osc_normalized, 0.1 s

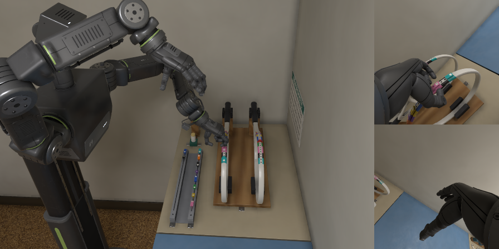R 484 -145 722, 0 0 -100, 100 0 0, 81, tips 13 -10 103, 18 89 104, 3 90 105, -11 90 102, -24 88 86. L 509 167 300, 5 -1 -100, -100 7 -6, 16, tips 14 -20 91, 14 -59 92, 6 -37 62, -8 -34 56, -18 -33 50. Base. Camera 683 -836 1097, -23 80 -56, 97 22 -8

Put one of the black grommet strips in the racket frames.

[-0.003, 0.005, 0.001, 0.000, 0.000, 0.000, -1.00, 0.000, 0.000, 0.000, 0.000, 0.000, 0.000, 0.000, 0.000, 0.000, 0.000, 0.000, 0.000, 0.000, 0.000, 0.000, -0.096, 0.101, -0.018, 0.021, 0.046, -0.235, 0.60, 0.000, 0.000, 0.000, 0.000, 0.000, 0.000, 0.000, 0.000, 0.000, 0.000, 0.000, 0.000, 0.000, 0.000, 0.000, 0.000, 0.000, 0.000]
